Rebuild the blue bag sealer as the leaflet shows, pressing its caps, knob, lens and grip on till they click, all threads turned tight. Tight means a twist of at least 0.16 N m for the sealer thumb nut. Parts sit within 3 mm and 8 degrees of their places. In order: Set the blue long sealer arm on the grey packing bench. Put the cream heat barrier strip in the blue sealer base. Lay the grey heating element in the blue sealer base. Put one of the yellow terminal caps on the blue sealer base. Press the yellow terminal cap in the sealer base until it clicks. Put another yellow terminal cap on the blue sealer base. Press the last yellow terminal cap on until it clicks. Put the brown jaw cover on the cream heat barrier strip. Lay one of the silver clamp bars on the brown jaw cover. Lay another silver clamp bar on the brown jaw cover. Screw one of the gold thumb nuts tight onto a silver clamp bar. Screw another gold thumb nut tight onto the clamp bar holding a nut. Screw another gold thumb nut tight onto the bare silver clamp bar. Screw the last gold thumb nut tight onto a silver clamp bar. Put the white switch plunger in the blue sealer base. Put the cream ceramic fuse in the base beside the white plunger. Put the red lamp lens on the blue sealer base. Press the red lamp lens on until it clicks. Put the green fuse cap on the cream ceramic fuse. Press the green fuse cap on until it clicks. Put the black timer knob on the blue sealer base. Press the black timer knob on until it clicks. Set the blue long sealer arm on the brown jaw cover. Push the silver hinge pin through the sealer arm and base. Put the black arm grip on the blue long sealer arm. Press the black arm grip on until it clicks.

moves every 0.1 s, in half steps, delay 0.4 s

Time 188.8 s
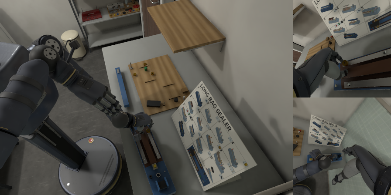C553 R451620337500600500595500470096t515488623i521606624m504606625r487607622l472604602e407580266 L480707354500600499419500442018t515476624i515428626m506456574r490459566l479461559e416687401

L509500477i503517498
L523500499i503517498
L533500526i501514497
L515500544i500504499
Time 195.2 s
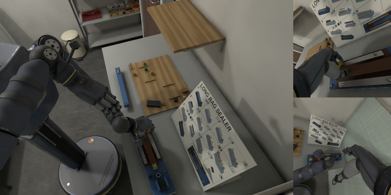C553 R451620336500600500595500470096t515488623i521606624m504606625r487607622l472604602e407580266 L485707349500600500418500443015t515476624i516435624m506456574r490459566l479461559e419685398

L476500468i499497501
L496500472
L505500477i501508499
L509500477i502511499
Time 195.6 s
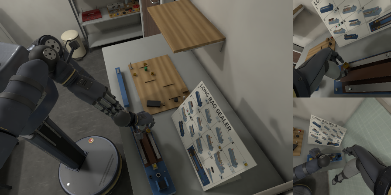C553 R451620338500600500595500470096t515488623i521606624m504606625r487607622l472604602e407580266 L481707355500600499418499443016t515476624i516432625m506456574r490459566l479461559e416688401

L510500473i503514498
L514500474i503516498
R498500491 L524500493i503518497
L533500519i502517497
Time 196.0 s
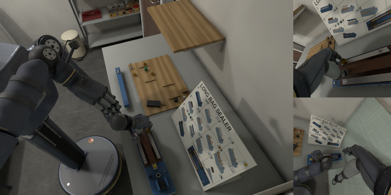C553 R451620338500600500595500470096t515488623i521606624m504606625r487607622l472604602e407580266 L480707352500600500419500442022t515476624i513421626m506456574r490459566l479461559e416687398

R498498502 L515500544e509500537
L486500544i499496501
L465500513i499492502
L459500481
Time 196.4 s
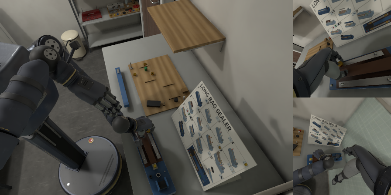C553 R451620336500600500595500470096t515488623i521606624m504606625r487607622l472604602e407580266 L484707349500600500418500443015t515476624i516436624m506456574r490459566l479461559e419686397

L474500468i499496501
L496500472
L507500479i501508499
L509500477i502512499
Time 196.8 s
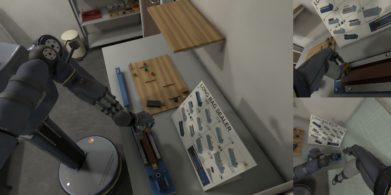C553 R451620338500600500595500470096t515488623i521606624m504606625r487607622l472604602e407580266 L481707355500600499418499443016t515475624i516433625m506456574r490459566l479461559e416688402

L510500473i503514498
L512500474i503516498
L524500493i503518497
L533498517i502517497
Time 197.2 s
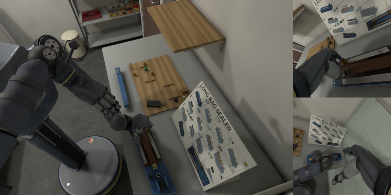C553 R450620337500600500595500470096t515488623i521606624m504606625r487607622l472604602e407580266 L480707352500600500419500442022t515476624i513421626m506456574r490459566l479461559e416687399

L520492529i501509498
L499486522i499496501
L487480514i499492502
R500500500 L488478508
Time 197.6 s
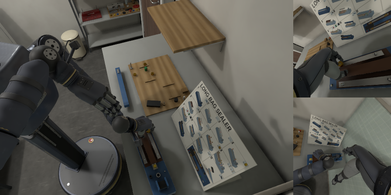C553 R451620336500600500595500470096t515488623i521606624m504606625r487607622l472604602e407580266 L484707349500600500418500443015t515476624i516436624m506456574r490459566l479461559e419685398

L493484503i499496501
R498500498
R500500500
hold
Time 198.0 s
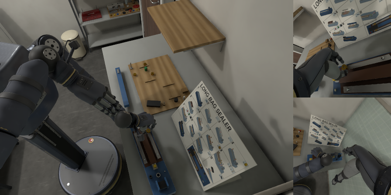C553 R451620337500600500595500470096t515488623i521606624m504606625r487607622l472604602e407580266 L484704353500600499418500443016t515476624i516433625m506456574r490459566l479461559e419686400

hold
Lt500504501i500494501m500500504
Lt500515502i500483502m499498520
Lt500527501i503473501m498477542
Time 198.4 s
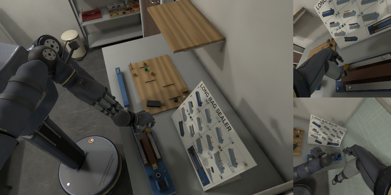C553 R451620337500600500595500470096t515488623i521606624m504606625r487607622l472604602e407580266 L484703354500600500418500443017t515476624i515431626m506456574r490459566l479461559e419685400

Lt500530498i506472498m497445544
Lt500522497i505482497m500448527
Li506491498m502462507
Lm503484500
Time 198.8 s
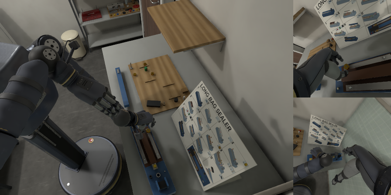C553 R451620337500600500595500470096t515488623i521606624m504606625r487607622l472604602e407580266 L484703354500600500418500443033t515485626i515418628m506456589r490459566l479461559e419685400

hold
hold
L498500498t500492502i500504501m500504500
Lt500483502i500512501m500511500
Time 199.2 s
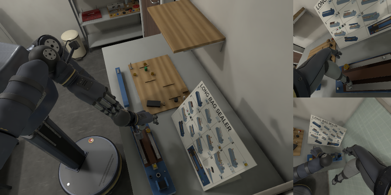C553 R451620337500600500595500470096t515488623i521606624m504606625r487607622l472604602e407580266 L484703354500600500418500443096t515512623i523395624m505398626r490459566l479461559e419685400

Lt500484501i500510500m500511500
L500502500t500489500i500506499m500511500
Lt500491500i500507499m500511500
L500502500t500487500i500510500m500512500
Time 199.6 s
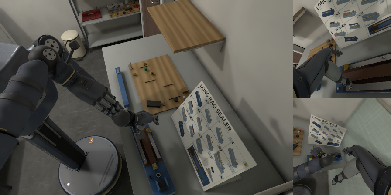C553 R451620337500600500595500470096t515488623i521606624m504606625r487607622l472604602e407580266 L484703354500600500418500443096t515510623i524398625m507395626r490459566l479461559e419685400

L500502500i500511500m500512500
Lt500491500i500511500m500512500
L500502500t500492500i500511500m500512500
L500502500t500498500i500505500m500506500
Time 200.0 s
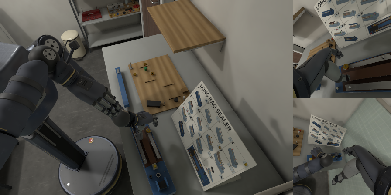C553 R451620337500600500595500470096t515488623i521606624m504606625r487607622l472604602e407580266 L484703353500600500418500443063t515491625i524412626m506413626r490459566l479461559e419686400

L500504500t500497500i500506500m500504500
L500504500t500496499i500503499m500503499
L500506500t501486496i499508498m500508497r500500498l500500498
L498506500t500496499i500503499m500503499r500501500l500500501
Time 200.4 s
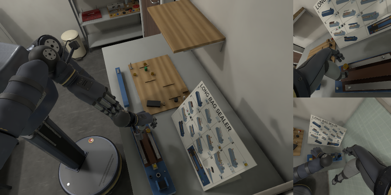C553 R451620337500600500595500470096t515488623i521606624m504606625r487607622l472604602e407580266 L484703353500600500418500443037t515479625i524426626m506428626r490459566l479461559e419686400

L498508500t500503501i500499501m500498501l500500501
L500508500r500500501
L500508500
L500508500
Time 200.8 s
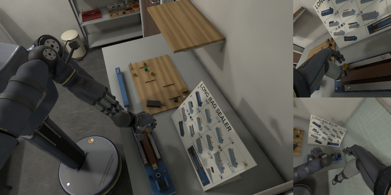C553 R451620337500600500595500470096t515488623i521606624m504606625r487607622l472604602e407580266 L484705353500600500418500443022t516470623i523433624m506434624r490459565l479461558e418686400

L500508500
L500506500
hold
hold
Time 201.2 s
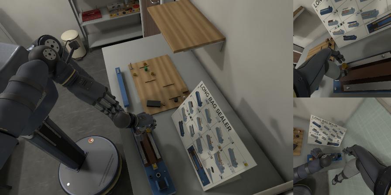C553 R451620337500600500595500470096t515488623i521606624m504606625r487607622l472604602e407580266 L484706353500600500418500443030t515475624i523430626m506431625r490460566l479461560e418686400

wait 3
Lt500494500i500506500m500505500
hold
Lt500494500i500506500m500505500
Lt500495500i500506500m500505500
Lt500495500i500506500m500505500
